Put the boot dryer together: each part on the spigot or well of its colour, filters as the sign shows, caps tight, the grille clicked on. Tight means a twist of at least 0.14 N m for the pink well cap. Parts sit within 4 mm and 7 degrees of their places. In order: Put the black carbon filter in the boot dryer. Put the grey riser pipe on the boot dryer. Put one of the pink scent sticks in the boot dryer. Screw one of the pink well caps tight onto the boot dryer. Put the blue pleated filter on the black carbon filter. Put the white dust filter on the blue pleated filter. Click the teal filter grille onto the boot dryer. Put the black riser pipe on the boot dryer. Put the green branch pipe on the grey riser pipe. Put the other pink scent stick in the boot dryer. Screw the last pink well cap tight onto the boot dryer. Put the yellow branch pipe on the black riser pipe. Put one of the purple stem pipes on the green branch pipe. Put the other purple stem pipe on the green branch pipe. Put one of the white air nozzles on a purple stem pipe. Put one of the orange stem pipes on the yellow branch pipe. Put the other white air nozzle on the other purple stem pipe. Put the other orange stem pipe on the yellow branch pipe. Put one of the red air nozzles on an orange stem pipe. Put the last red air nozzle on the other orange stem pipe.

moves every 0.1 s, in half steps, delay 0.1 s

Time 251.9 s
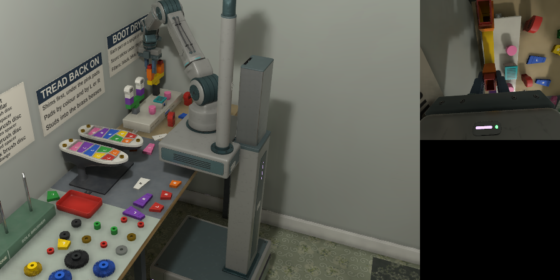C531 R431741814500600500593500465026e461639743

R502520498
R502514500
R500506500
hold
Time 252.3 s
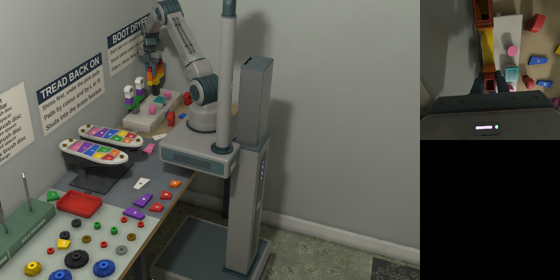C531 R431744814500600500593500465026e460641744

hold
hold
R500504500500500500514
hold
hold
